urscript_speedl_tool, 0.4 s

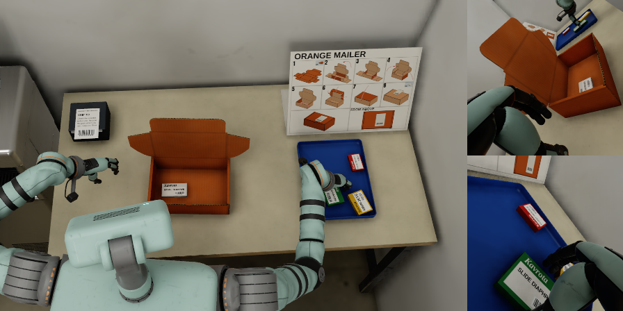R 356 1547 706, 0 100 0, 97 0 26, 70, tips 12 -2 104, 18 81 105, 3 80 105. L -332 1404 676, 12 99 8, -81 14 -56, 39, tips 13 -13 105, 18 -65 105, 4 -66 105. Base. Camera 1572, 2 88 47, 100 -3 0

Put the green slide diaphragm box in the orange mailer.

speedl(in_tool([-0.001, 0.001, 0.013, 0.00, -0.01, 0.00]), a=5) # right
rq_move(35) # right
set_thumb([0.000, 0.000, 0.000]) # right
set_index([0.000, 0.000, 0.000]) # right
set_middle([0.000, 0.000, 0.000]) # right
speedl(in_tool([0.000, 0.000, 0.000, 0.00, 0.00, 0.00]), a=5) # left
rq_move(130) # left
set_thumb([0.000, 0.000, 0.000]) # left
set_index([0.000, 0.000, 0.000]) # left
set_middle([0.000, 0.000, 0.000]) # left
set_base([0.000, 0.000, 0.000])
